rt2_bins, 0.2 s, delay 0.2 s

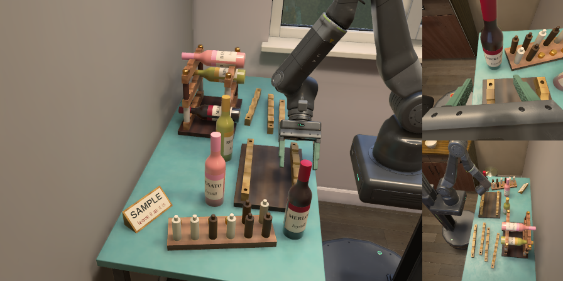R 360 140 140, -6 71 -70, 100 8 0, 80. Base. Camera 452 985 757, 15 -82 -55, -98 -19 1

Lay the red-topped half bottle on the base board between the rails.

0 128 138 122 152 128 130 70 128 128 128
